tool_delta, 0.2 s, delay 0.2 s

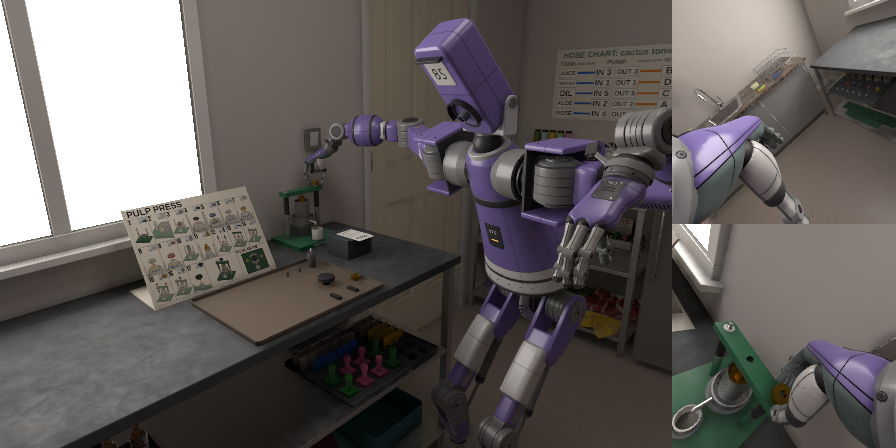R -94 388 1867, -1 100 0, -93 -1 37, 29, tips 15 24 124, 24 69 125, 6 68 126, -10 40 66. L 370 289 686, 0 100 0, 84 0 55, 96, tips 15 12 123, 21 -106 124, 4 -106 125, -13 -107 122. Base. Camera 611, -1 29 96, 100 3 0

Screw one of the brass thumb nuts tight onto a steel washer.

R500500500500500500480t502521494i499488497m500487496r500500500 L500500500 B500500500
